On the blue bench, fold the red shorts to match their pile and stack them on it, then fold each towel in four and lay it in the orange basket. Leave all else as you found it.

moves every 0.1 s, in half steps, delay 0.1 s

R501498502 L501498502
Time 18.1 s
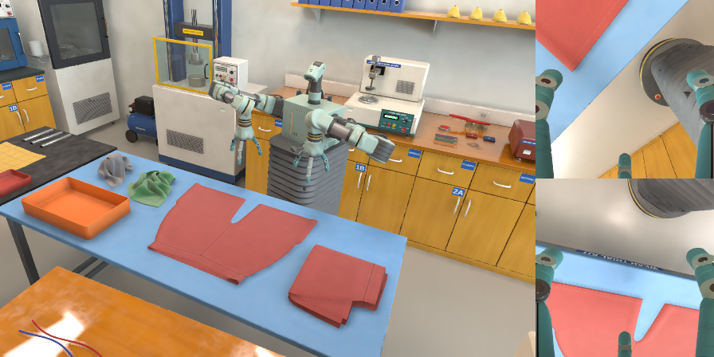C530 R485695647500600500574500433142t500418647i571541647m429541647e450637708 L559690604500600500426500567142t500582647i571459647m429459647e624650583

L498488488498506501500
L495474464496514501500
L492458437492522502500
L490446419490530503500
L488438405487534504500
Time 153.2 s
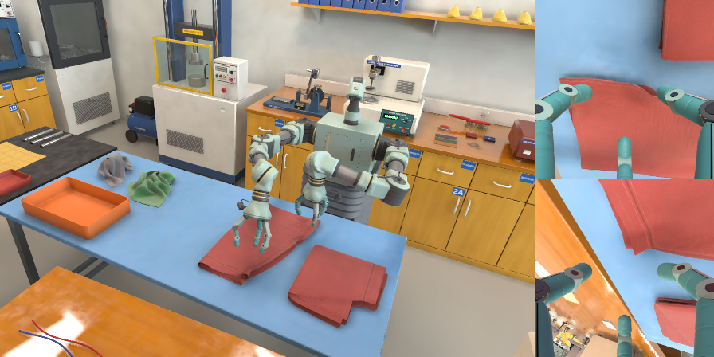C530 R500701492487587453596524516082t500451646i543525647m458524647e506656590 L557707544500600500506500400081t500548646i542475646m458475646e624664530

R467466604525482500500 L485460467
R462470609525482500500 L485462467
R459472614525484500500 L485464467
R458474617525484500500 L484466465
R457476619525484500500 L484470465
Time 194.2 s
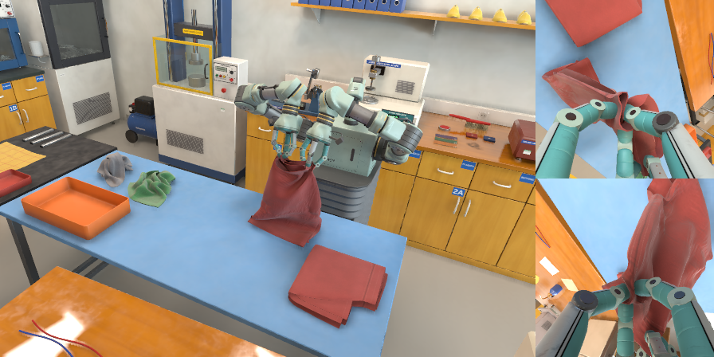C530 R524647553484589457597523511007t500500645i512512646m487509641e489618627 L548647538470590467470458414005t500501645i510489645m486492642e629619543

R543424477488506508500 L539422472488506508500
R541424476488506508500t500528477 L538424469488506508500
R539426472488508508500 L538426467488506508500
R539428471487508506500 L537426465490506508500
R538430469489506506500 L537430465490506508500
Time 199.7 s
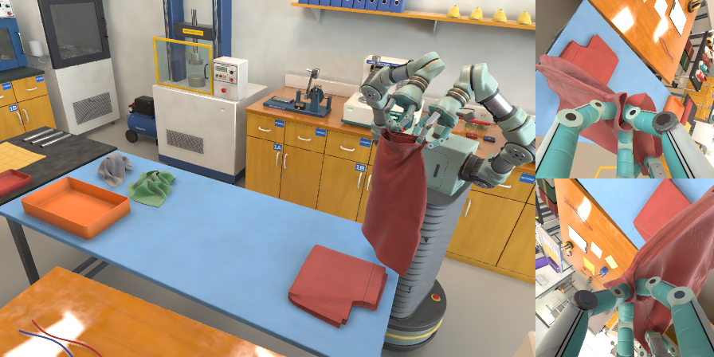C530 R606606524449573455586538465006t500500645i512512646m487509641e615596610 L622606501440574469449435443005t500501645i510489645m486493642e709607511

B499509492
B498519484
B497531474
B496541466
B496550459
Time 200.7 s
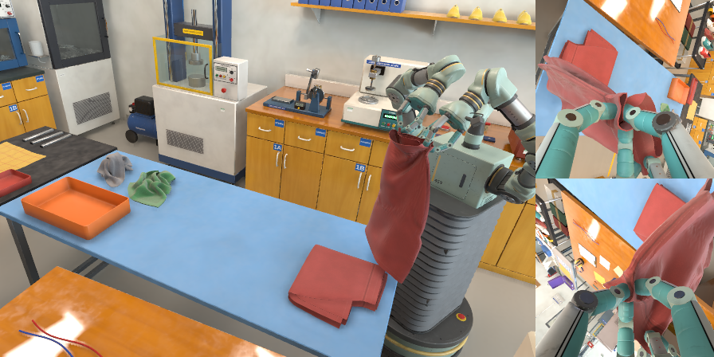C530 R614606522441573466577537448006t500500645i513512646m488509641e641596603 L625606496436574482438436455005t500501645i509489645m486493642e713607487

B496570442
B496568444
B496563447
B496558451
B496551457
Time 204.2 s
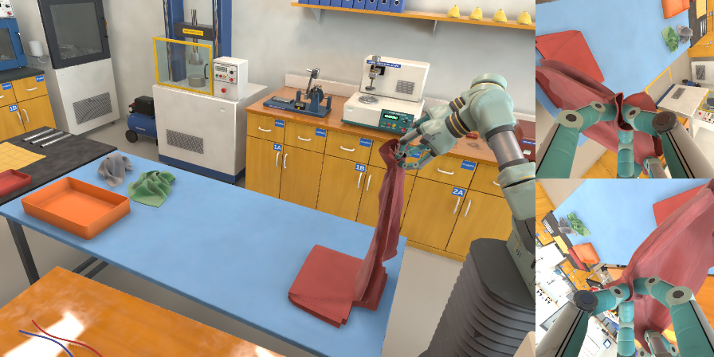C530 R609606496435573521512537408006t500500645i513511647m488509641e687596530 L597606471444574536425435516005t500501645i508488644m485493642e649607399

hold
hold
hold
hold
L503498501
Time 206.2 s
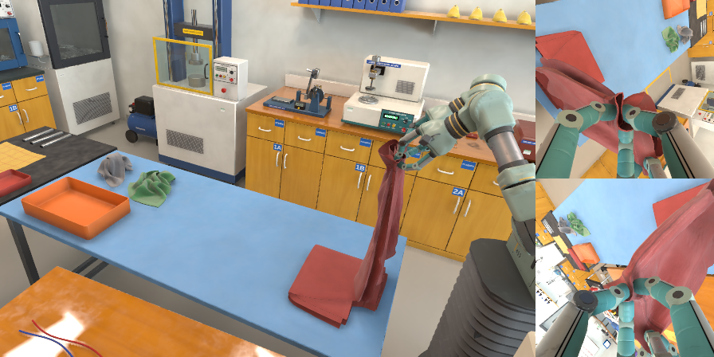C530 R608606495435573521512538408006t500500645i513511647m488509641e687596530 L596606470444574536425435516005t500501645i508488644m485493642e649607399

hold
hold
hold
hold
hold
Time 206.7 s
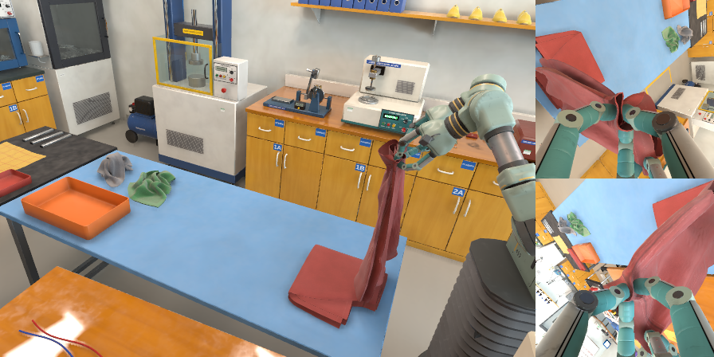C530 R608606495435573521512538408006t500500645i513511647m488509641e687596530 L596606470444574536425435516005t500501645i508488644m485493642e649607399

hold
hold
hold
hold
hold
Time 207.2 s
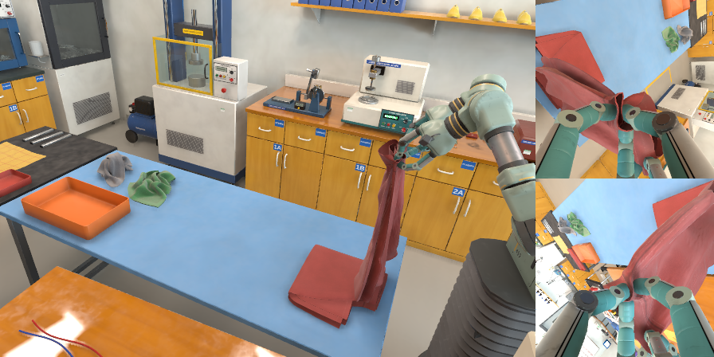C530 R608606495435573521512538408006t500500645i513511647m488509641e687596530 L596606470444574536425435516005t500501645i508488644m485493642e649607399

hold
hold
hold
hold
hold
hold
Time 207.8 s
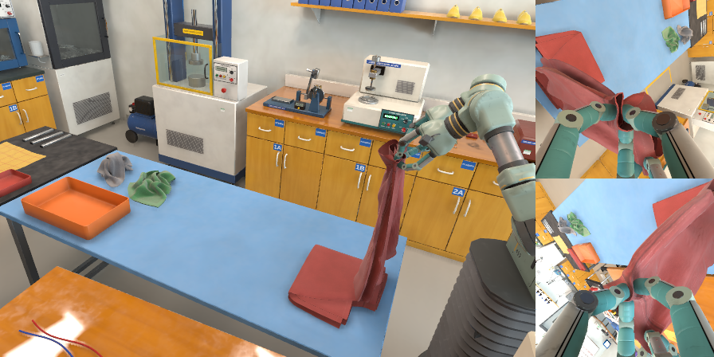C530 R608606495435573521512538408006t500500645i513511647m488509641e687596530 L596606470444574536425435516005t500501645i508488644m485493642e649607399

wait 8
R503498501498500501500 L504496501498500501500
L503498501496500501500
R503500501496500501500
R503502501494500502500 L503498503495500504500
R503502501495502504500 L503498503495502504500
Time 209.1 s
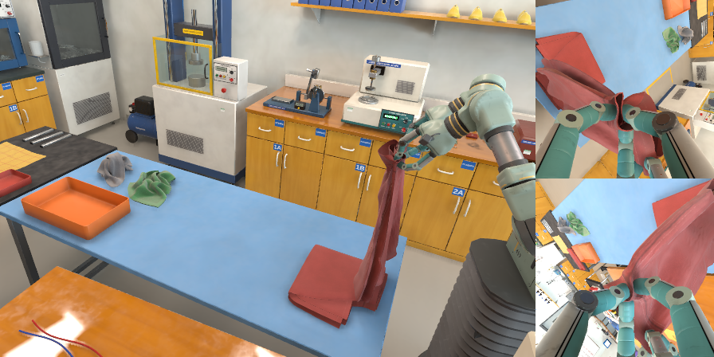C530 R608606495435573520512537408006t500500645i513511647m488509641e687596530 L596606470443575535425435517005t500501645i508488644m485493642e649607399

R503504501495502504500 L503498503495502504500
R503504501495502504500 L503498501494502502500
R503506501492500502500 L501498502494500502500
R501508502492500502500 L501500502492500502500
R501510504492500502500 L499502504493500504500
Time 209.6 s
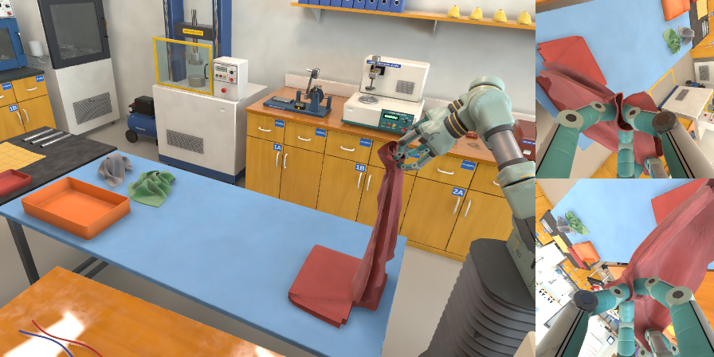C530 R608607495434573518511534407006t500500645i513511647m488509641e686597533 L596607470442575533427435520005t500501645i508488644m485493642e649606400

R499512504492500502500 L499502504493502504500
R499512503493502504500 L499502503493502504500
R499514503493502504500 L499502503
R499516503 L499504503495502504500
R497520505496500501500 L497510505
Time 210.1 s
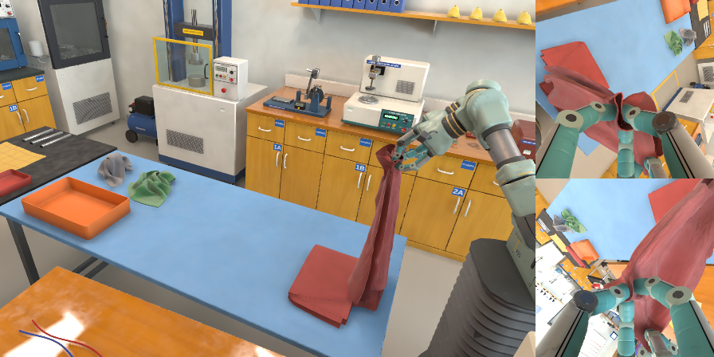C530 R607610496432572515510529405006t500500645i513511647m488509641e685599537 L595608471441575530428434523005t500501645i508488644m485493642e650606401

R495522504 L496516506496500501500
R494528506 L493524504
R492532507 L491532505
R488534508 L488536508
R484534509 L484536509
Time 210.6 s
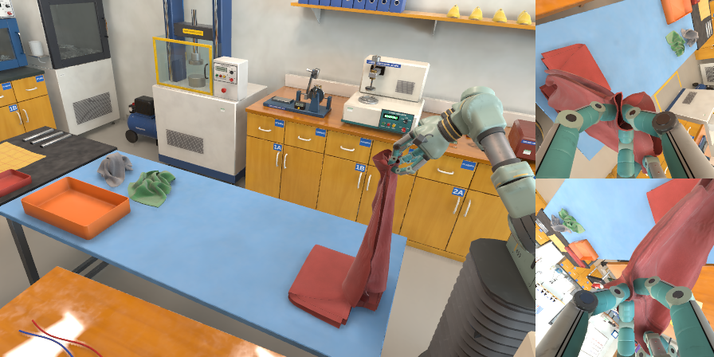C530 R606615496432572514510528404006t500500645i513511647m488509641e683602540 L593611472440575528429434525005t500501645i508488644m485493642e648608401

R478532511501500502500 L479534513501500502500
R471532516 L473530515
R466530519t500529477 L466530519
R461530523501502502500 L461530523501502502500
R459532524 L459532524501502504500
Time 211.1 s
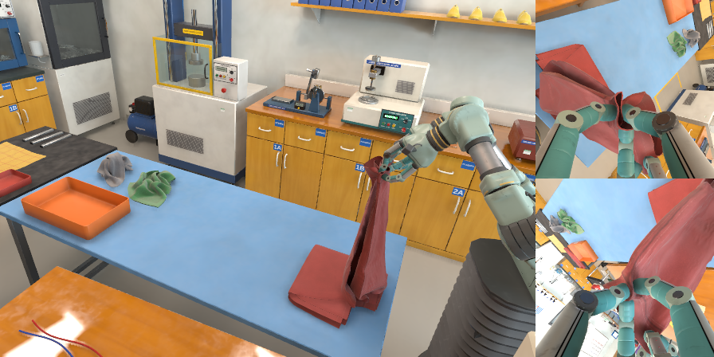C530 R601622499432572514510528405006t500500645i513511647m488509641e680606543 L589618474440575529429434524005t500501645i508487644m485494642e644612402

R459534524501502504500 L459534522
R459538522501500504500 L461536521503500503500
R461540521 L461540521
R459544522501500504500 L461542521503500503500
R459546522 L459546522
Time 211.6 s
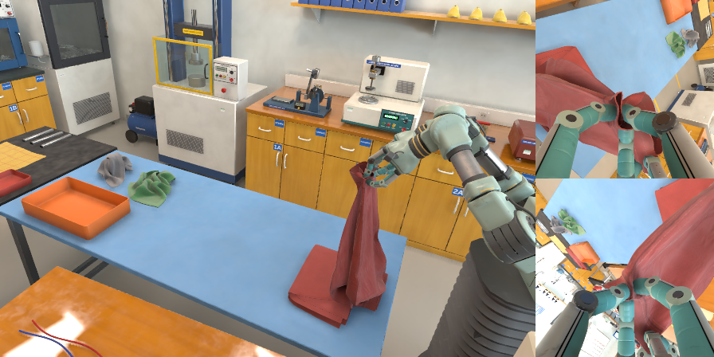C530 R592629503431570515509529405006t500500645i513511647m488509641e675612545 L580626478439573530430432524005t500501645i508487644m485494642e640618405

R459548522501500504500 L459546522501500504500
R461548521 L459546522501500504500
R461546521501500504500 L461546521
R461546521 L461546521501500504500
R459544524 L461546521
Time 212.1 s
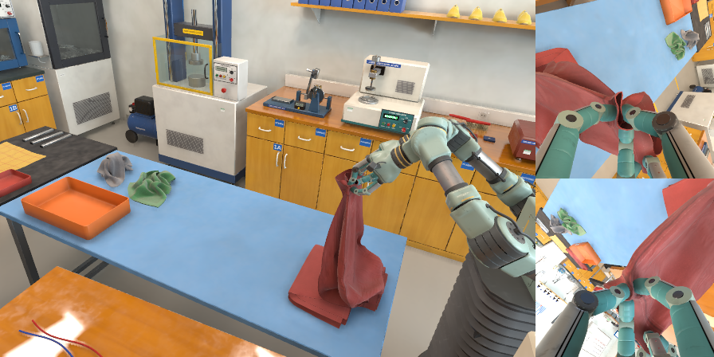C530 R584639507429569515508530405006t500500645i513511647m488509641e671619548 L571635483438572530432431524005t500501645i508487644m485494642e636624408

R459544524501500504500 L459546522501502504500
R459546524 L459544522
R457544523501502504500 L459544522503500503500
R457544523501502504500 L459542522503500503500
R459542522501502504500 L459544522501500504500
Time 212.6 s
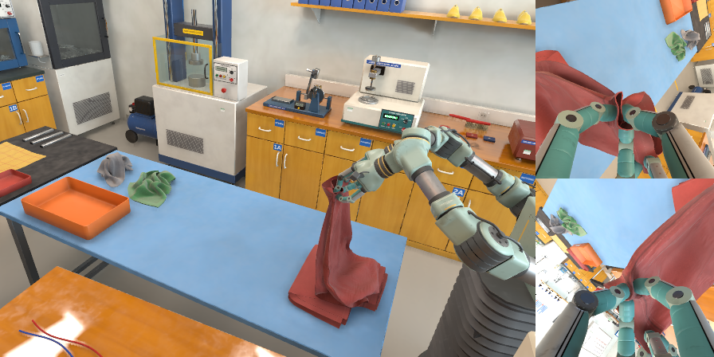C530 R575648512428568516508531405006t500500645i513511647m488509641e667626549 L563644487437571531433430524005t500501645i507487644m485494642e632631413

R461542521501500504500 L459542522502500506500
R461540521501500504500 L461540521
R462540519501500504500 L464538520
R464538518 L466538518501500504500
R468536517501500504500 L470536516
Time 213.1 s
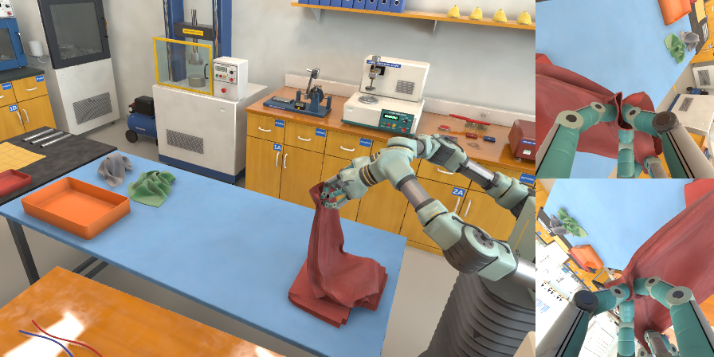C530 R566657516427566517506532405006t500500645i513511647m488509641e663633549 L554653491435569532434428523005t500501645i507487644m485494642e630638418

R471534516501500504500 L471534516501502504500
R475530513502500506500 L475530514503502503500
R479530513 L478530511504500505500
R482526510504502505500 L482526510504500505500
R484526509 L484526507
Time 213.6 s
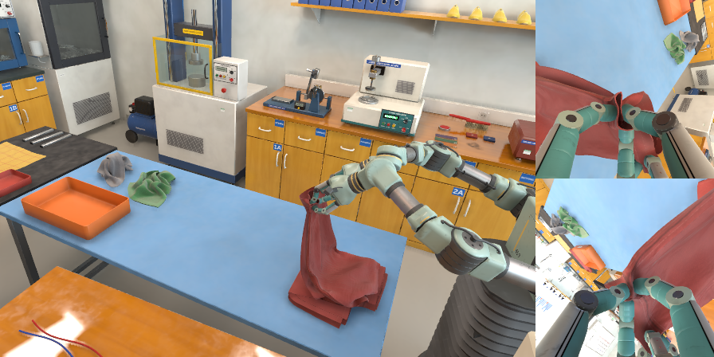C530 R560664519425564518506533406006t500500645i513511647m488509641e661639549 L548660494434568533436427523005t500501645i507487644m485494642e629643422

R485524507503500503500 L485522507502500506500
R488520508501500504500 L487520506
R492514507 L493514504
hold
hold
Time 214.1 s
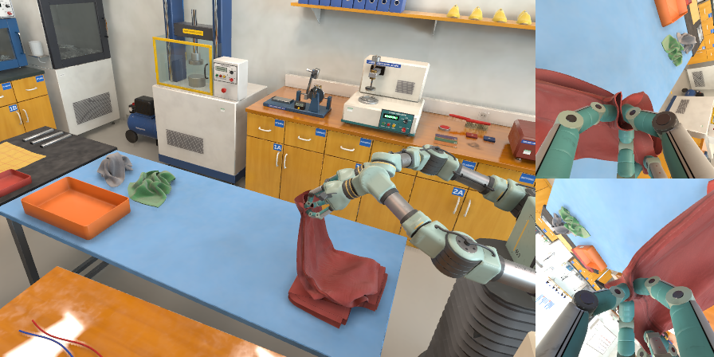C530 R556669521424562519505534406006t500500645i513511647m488509641e659643548 L544665496432565534438425522005t500501645i507487644m485494642e628647424

hold
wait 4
L503496497
hold
hold
hold
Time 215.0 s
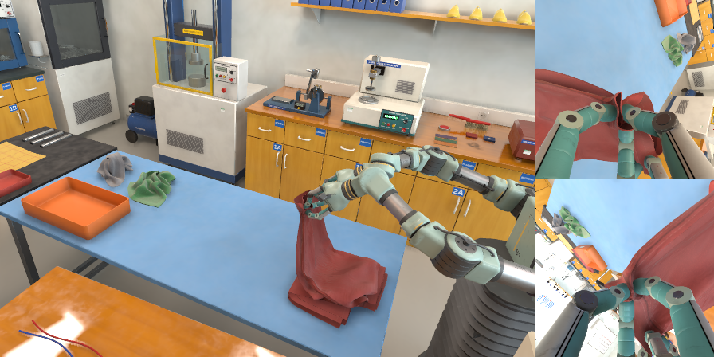C530 R556669521424562519504534406006t500500645i513511647m488509641e659644549 L544666496432565534438424521005t500501645i507487644m485494642e628647424

R518498492499500496500 L518498492499500496500
R534498482498500492500 L532498483498500492500
R549500476494500487500 L549500476494500487500
R557500469493498485500 L558500471493498484500
R561504467492498482500 L562502469492498482500
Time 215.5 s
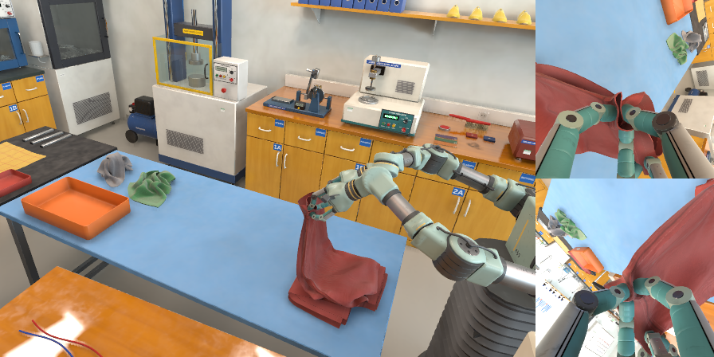C530 R561669519426565518506532406006t500500645i513511647m488509641e660642549 L548666494435568533435427523005t500501645i507487644m485494642e628646421

R562504469492498482500 L563506469491498480500
R560506472489498478500 L562508469489498480500
R558508473489498478500 L560510470489498478500e501492485
R556512473488496477500 L558512473488498477500
R555514474488496477500i461474463 L555512474488496477500
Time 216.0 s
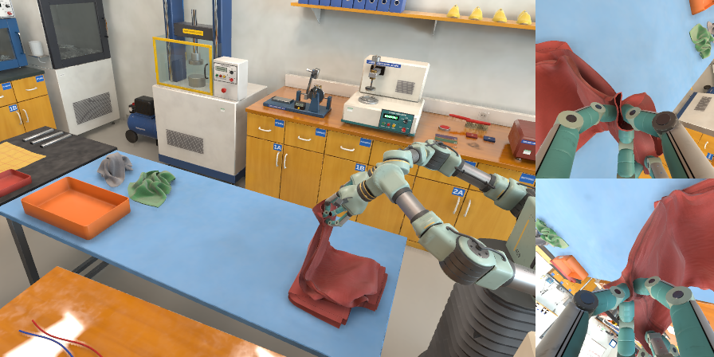C530 R572671513435575512511525404006t500500645i513511647m488509641e662639552 L560668488444578527426438526005t500501645i507487644m485494642e628643414

R551516475488496477500 L551514477488496477500
R547516476489498478500 L546514479489496478500
R540516481491498480500 L540516481489498480500
R535516484492498482500 L534516482492498482500
R524510490 L523510488
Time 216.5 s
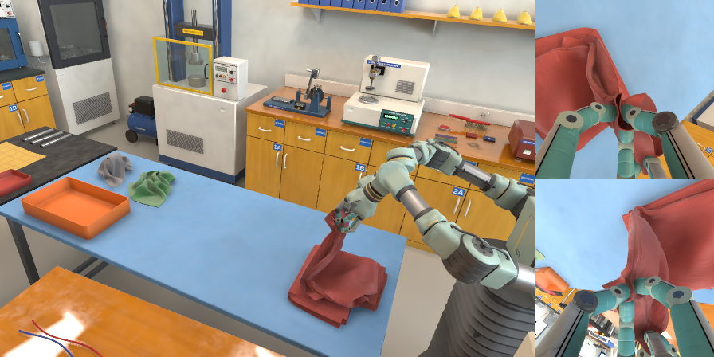C530 R581675508447584505516516403006t500500645i513511647m488509641e663639553 L569672483455587520417451528005t500501645i507487644m485494642e629640413

L515504493
R508500498
hold
hold
hold
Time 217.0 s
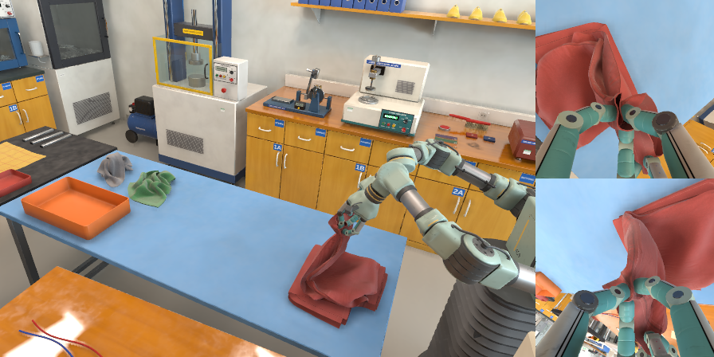C530 R583676507450587504517514403006t500500645i513511647m488509641e663639553 L571673482459589518415455529005t500501645i507487644m485494642e629640412

hold
hold
R502498499
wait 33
Li470527469
hold
hold
hold
hold
hold
hold
hold
hold
hold
R506482498501500502500 L508482498
R510468497 L511468496501500502500
R513454494502500506500 L515454495501500504500
R516446493 L517448494502500506500
R518444492502502506500 L519444494502500506500
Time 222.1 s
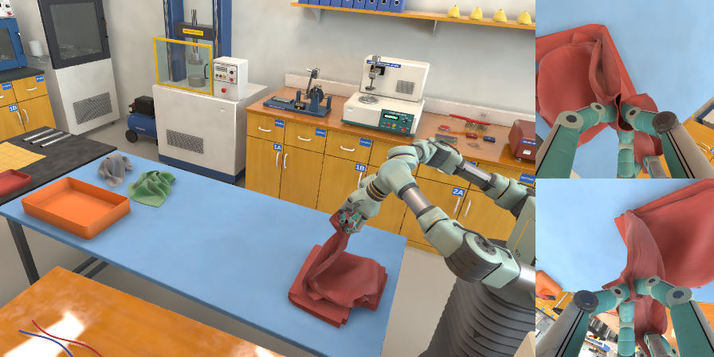C530 R584673507450586504517514403006t500500645i513511647m488509641e663637552 L572670482458589519416454529005t500501645i507487644m485494642e630638412

R519442494502502506500 L519440494502500506500
R518440492501502508500 L519440494502502506500
R520440491501502508500 L520438491502502506500
R520438491502502508500 L520438491502502506500
R522438491502502508500 L522434491502500508500
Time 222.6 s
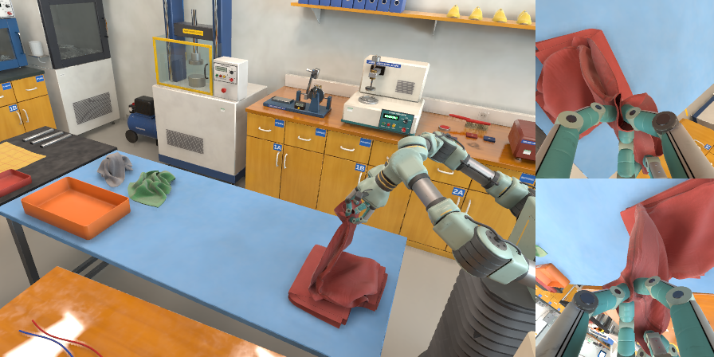C530 R587663505446584505516516403006t500500645i513511647m488509641e666631552 L574659481455587520418451528005t500501645i507487644m485494642e632632410

R524434490502500508500 L525434492502500508500
R524434490502500508500 L524432490502500508500
R526434489502500508500 L526432489502502508500
R526434489502502508500 L526432489502502508500
R527434487502502508500 L528432489502500508500
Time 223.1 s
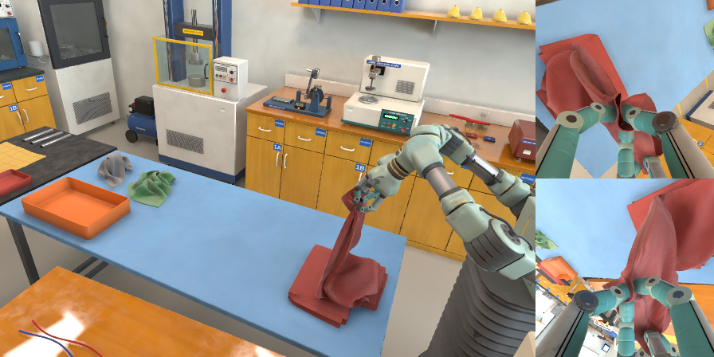C530 R590651503442581507515519403006t500500645i513511647m488509641e669623550 L578647479451584521420446528005t500501645i507487644m485494642e635625408

R529432486502502508500 L528430489502500508500
R529432486502500508500 L530428488502500508500
R530428488501500508500 L530426488501502508500
R532426488501500508500 L531422486
R532422488500502506500 L531420486500502506500
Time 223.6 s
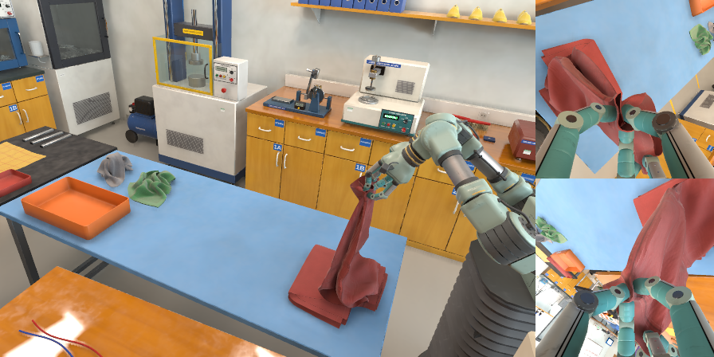C530 R595638501438578508513521403006t500500645i513511647m488509641e673616548 L583634477447581523423442528005t500501645i507487644m485494642e640618406

R533420485500502506500 L532418488502500506500
R533420485502502506500 L534418487502500508500
R534424482502502506500 L535420484502500508500
R535428484502502508500 L537424484501502508500
R537434484 L537430484
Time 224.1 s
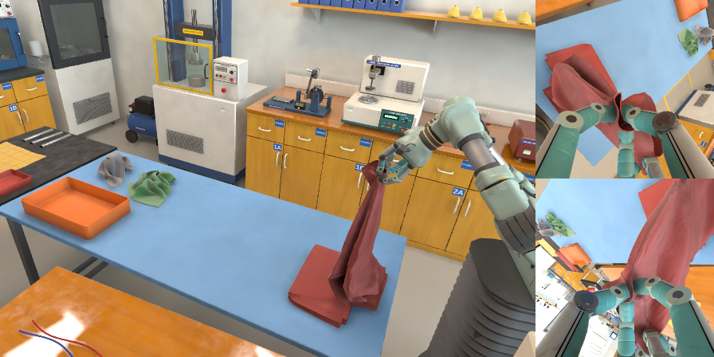C530 R601624498434575509511522403006t500500645i513511647m488509641e679607544 L588619474443579524426438528005t500501645i507487644m485494642e646610405

R537440484501500508500 L537436484500502506500
R539450483500500506500 L539448483500500506500
R541460483500500506500 L541458483500500506500
R544472479 L544470479
R548482478 L548480478
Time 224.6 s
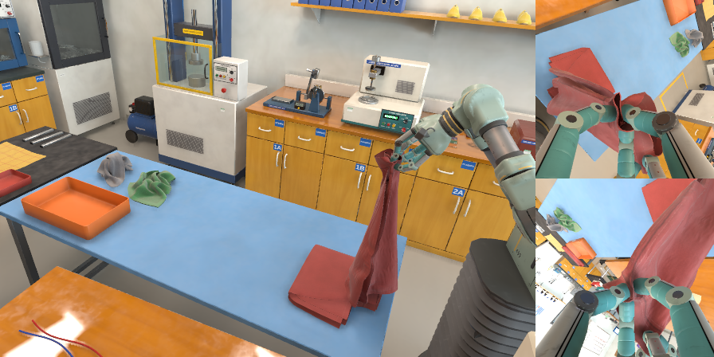C530 R607613495431572510510523403006t500500645i513511647m488509641e684601541 L595608471440576524429435528005t500501645i507487644m485494642e652604403

R551488477497500499500 L553486476499500498500
R558490477497500497500 L558490477499500496500
R560492476496500495500 L560490476498500494500e513492477
R561494476 L561492476496498495500e514492479
R560494476498500494500 L560492476496498495500
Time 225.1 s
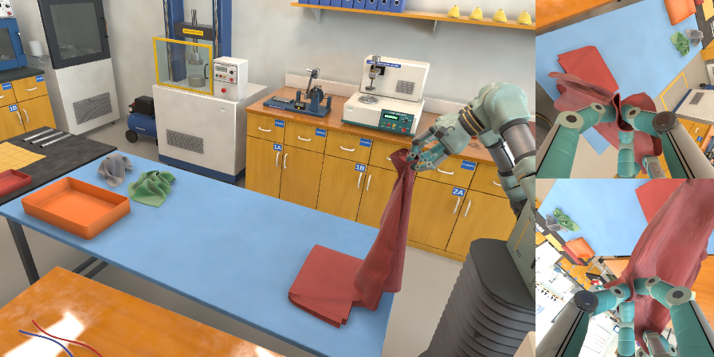C530 R617610490432572509510522403006t500500645i513511647m488509641e688598540 L605605466441577524429436528005t500501645i507487644m485494642e655601398

R556494478498498494500 L558492477
R550496479 L550494479498500494500
R544496481497498497500 L542496482
R537502486497500497500 L537500484499500496500
R532506488 L532506488
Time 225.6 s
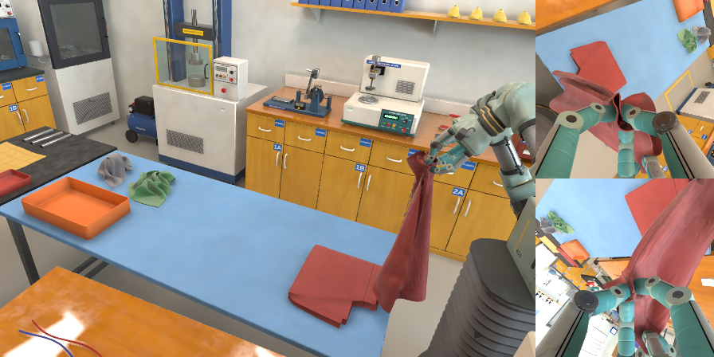C530 R627610486434574508511521403006t500500645i513511647m488509641e691595540 L615605462443579522427439529005t500501645i507487644m485494642e658599393

R528512489499500498500 L528512489
R524516490 L524518490
R522522491 L522520491
R519526494 L521524493
R517526494 L517524494
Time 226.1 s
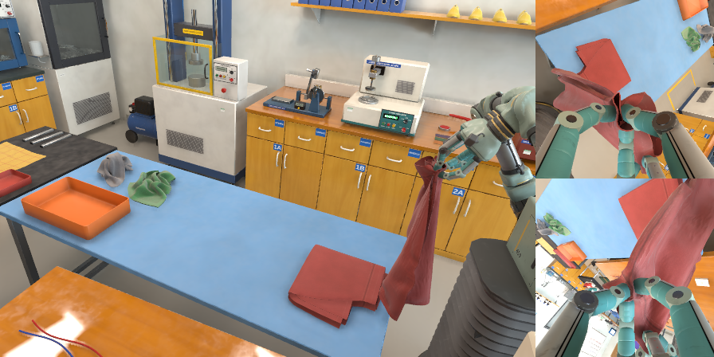C530 R632612484435575507512520403006t500500645i513511647m488509641e692595540 L620608459443579522426439529005t500501645i507487644m485494642e659600389

R513524496 L513524496
R510516497 L510516497
L508508499
R504502501
hold
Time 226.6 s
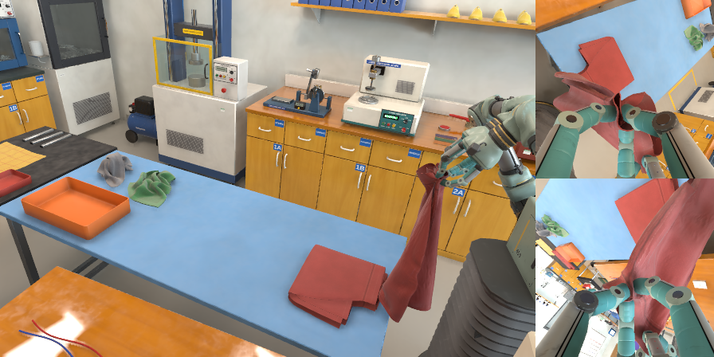C530 R634617483435575507512520403006t500500645i513511647m488509641e691596542 L621612458443579522426439529005t500501645i507487644m485494642e657602386

hold
hold
hold
hold
hold
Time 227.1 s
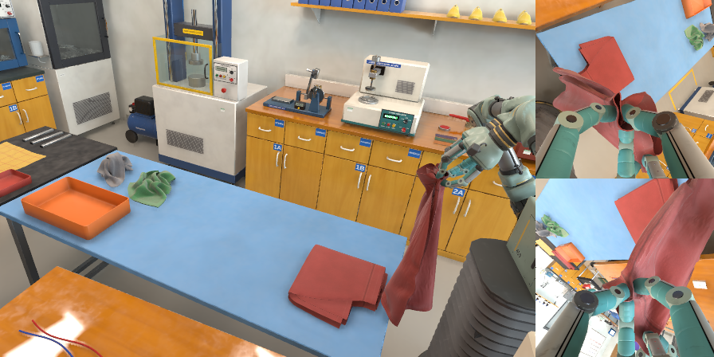C530 R634617483435575507512520403006t500500645i513511647m488509641e690596542 L622612458443579522426439529005t500501645i507487644m485494642e657602386

hold
hold
hold
hold
hold
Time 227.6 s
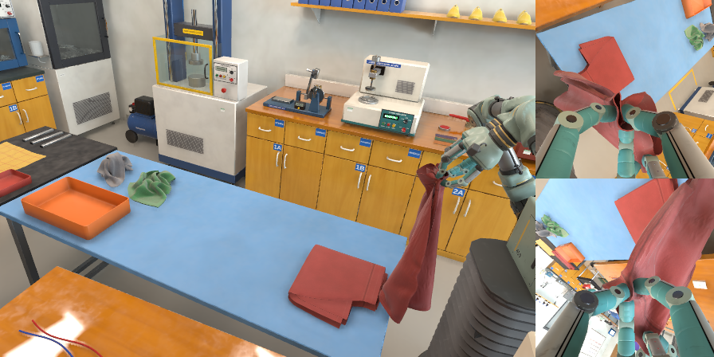C530 R634617483435575507512520403006t500500645i513511647m488509641e690596542 L622612458443579522426439529005t500501645i507487644m485494642e657602386

hold
hold
hold
hold
hold
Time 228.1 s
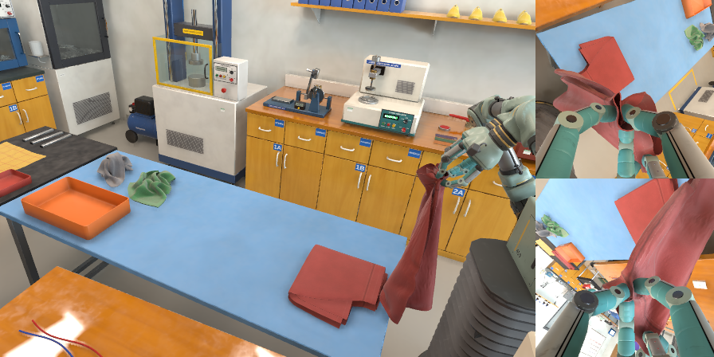C530 R634617483435575507512520403006t500500645i513511647m488509641e690596542 L622612458443579522426439529005t500501645i507487644m485494642e657602386

hold
hold
hold
hold
hold
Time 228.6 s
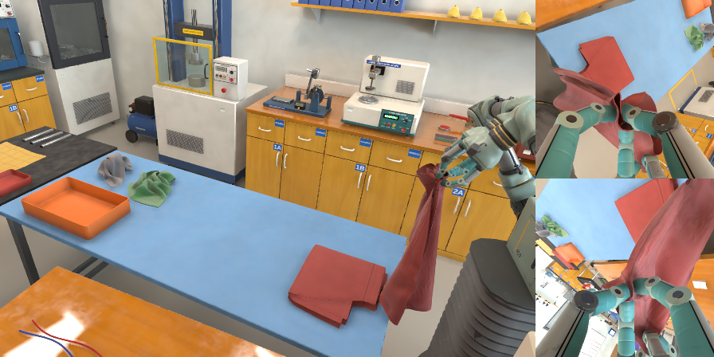C530 R634617483435575507512520403006t500500645i513511647m488509641e690596542 L622612458443579522426439529005t500501645i507487644m485494642e657602386

hold
hold
hold
hold
hold
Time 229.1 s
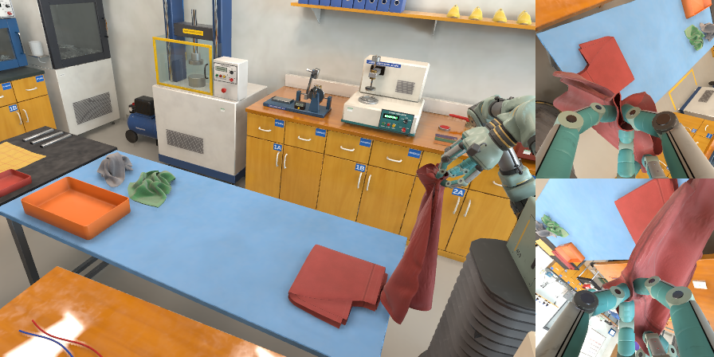C530 R634617483435575507512520403006t500500645i513511647m488509641e690596542 L622612458443579522426439529005t500501645i507487644m485494642e657602386

hold
hold
hold
hold
hold
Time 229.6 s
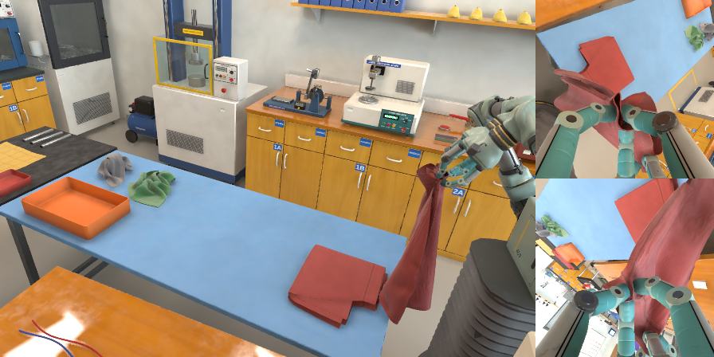C530 R634617483435575507512520403006t500500645i513511647m488509641e690596542 L622612458443579522426439529005t500501645i507487644m485494642e657602386

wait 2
R506510500 L504510501
R508522499 L506522498
R508534498 L508534498
R506538498 L507538496
R506540498 L507540496
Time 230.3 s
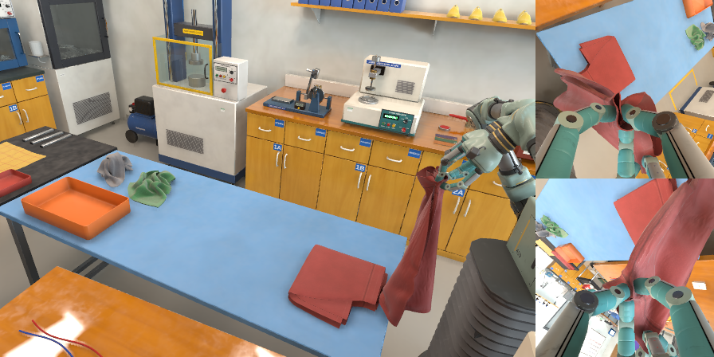C530 R634620482435575507512520403006t500500645i513511647m488509641e689597542 L622615458443579522426439529005t500501645i507487644m485494642e656604385

R506540498 L508540498
R506538498 L506538498
R504538501 L506536498
R504534501 L504534499
R503534501501500502500 L502532499
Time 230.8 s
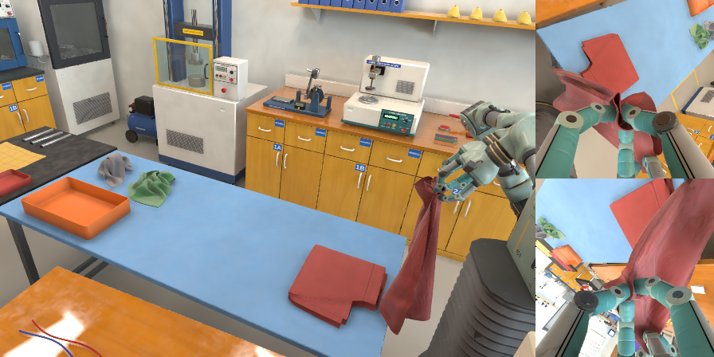C530 R635628482435575507512520403006t500500645i513511647m488509641e686600544 L623623457443579522426439529005t500501645i507487644m485494642e653608383

R495530504 L495530504503500501500
R487530506503502503500 L487530506503500503500
R473528513504502505500 L475528513504500505500
R462528519504502505500 L464526518502500508500
R453524524502500508500 L452524522
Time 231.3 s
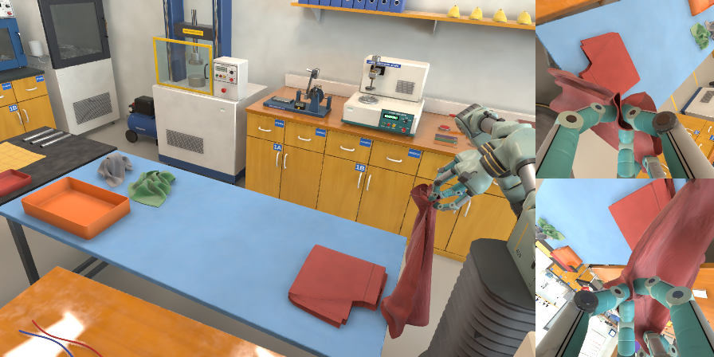C530 R633635483434574509511521403006t500500645i513511647m488509641e683603545 L621630458442578523427438528005t500501645i507487644m485494642e650613381

R448522528502502506500 L447522526502502508500
R446518528502502508500 L444518529
R446514528 L446514528504502507500
R445510526502500508500 L447510526
R447508526502500506500 L447508526504500507500
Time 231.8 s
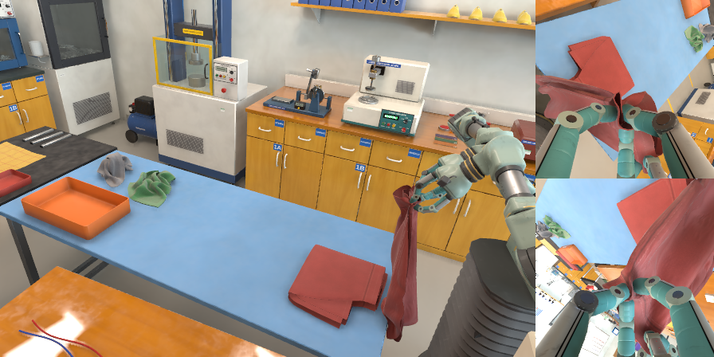C530 R622639487431571511509523403006t500500645i513511647m488509641e680608548 L610635463440576525430435528005t500501645i507487644m485494642e645617384

R448506528502500508500 L448506528
R446506528502502506500 L446506528502502508500
R445504531502502506500 L444504529
R442504529504502505500 L444504529502502508500
R442504529504502505500 L442504529
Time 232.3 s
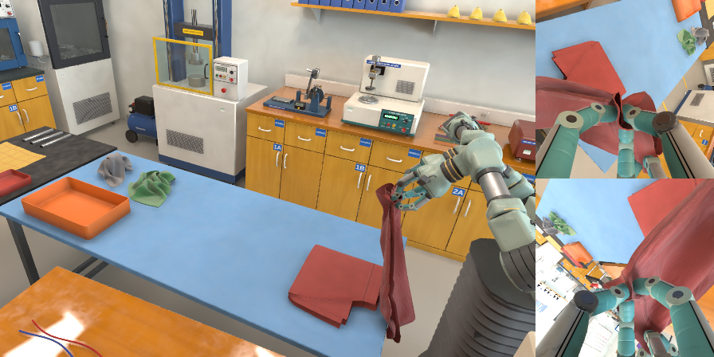C530 R611641492428569512508525403006t500500645i513511647m488509641e677612550 L599636468437573527432432527005t500501645i507487644m485494642e641621388

R442504529504500507500 L442504529502500508500
R443504531502500508500 L440504530
R441504532 L440502530504500507500
R439502533502502506500 L440502530504502507500
R439502533502502506500 L440504530
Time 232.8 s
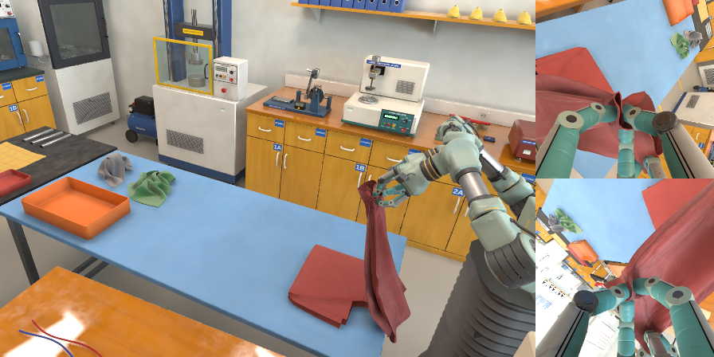C530 R599642498426566514506527404006t500500645i513511647m488509641e674616552 L587638473435571528435429526005t500501645i507487644m485494642e638624394

R438504531502502508500 L440504530502502508500e478530541
R441504532502502508500 L438504531
R439504533502502508500 L437502533502502508500
R436504536504500507500 L436502536504500507500
R432502537504500507500 L434502536505502509500
